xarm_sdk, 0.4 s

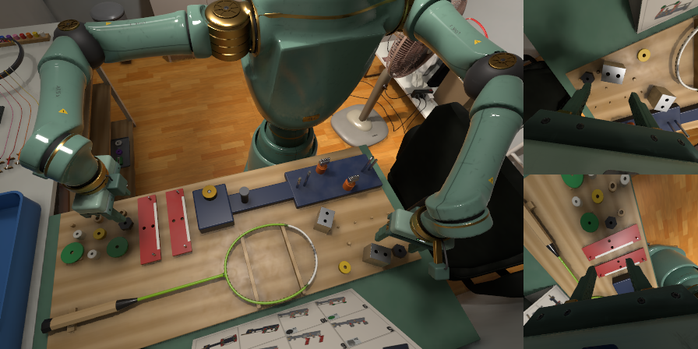R 363 -564 194, 0 1 -100, -98 19 1, 53. L 604 29 140, -1 1 -100, -59 -81 0, 68. Base. Camera 658 -339 733, -46 16 -87, 28 96 3
right.set_servo_cartesian([363.1, -564.2, 193.8, 179.6, 0.5, -100.8])
right.set_gripper_position(410)
left.set_servo_cartesian([603.5, 28.9, 139.5, -179.9, 0.9, -36.2])
left.set_gripper_position(527)
base.move(0.0, 0.0, 0.0)

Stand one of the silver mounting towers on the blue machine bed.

right.set_servo_cartesian([363.0, -565.0, 192.7, 179.7, 0.3, -100.8])
left.set_servo_cartesian([614.3, 19.7, 89.5, -179.7, 0.2, -33.5])
base.move(0.0, -0.1, 0.0)
